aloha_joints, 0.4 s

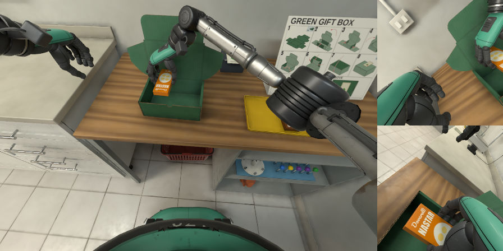R joints 78 4 -62 55 84 -72 -42, 576 91 127, 0 -1 -100, 11 99 -1, 51, tips 15 13 124, 21 79 126, 4 79 125, -13 78 121, -28 76 109. L joints 81 88 -66 126 67 -54 37, 497 295 233, 22 -3 -98, -96 15 -22, 29, tips 15 -25 124, 21 -68 126, 4 -69 125, -12 -70 122, -27 -71 109. Torso joints 258. Base. Head 0 49. Camera 124 -1 480, 57 0 -82, 0 -100 0
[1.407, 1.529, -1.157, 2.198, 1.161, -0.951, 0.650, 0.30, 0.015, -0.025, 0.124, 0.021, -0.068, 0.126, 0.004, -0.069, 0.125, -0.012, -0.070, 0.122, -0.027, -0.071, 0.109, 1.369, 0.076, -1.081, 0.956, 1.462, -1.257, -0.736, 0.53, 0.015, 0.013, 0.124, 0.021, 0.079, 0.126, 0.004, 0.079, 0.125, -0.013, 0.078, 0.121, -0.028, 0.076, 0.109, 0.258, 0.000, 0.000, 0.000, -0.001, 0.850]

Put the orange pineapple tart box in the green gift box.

[1.409, 1.530, -1.156, 2.199, 1.163, -0.952, 0.649, 0.30, 0.015, -0.026, 0.124, 0.021, -0.069, 0.126, 0.004, -0.069, 0.125, -0.012, -0.070, 0.122, -0.027, -0.071, 0.109, 1.281, 0.070, -1.132, 0.913, 1.456, -1.153, -0.808, 0.37, 0.015, 0.023, 0.123, 0.021, 0.074, 0.125, 0.004, 0.076, 0.125, -0.012, 0.076, 0.122, -0.028, 0.076, 0.109, 0.257, 0.000, 0.000, 0.000, -0.002, 0.850]
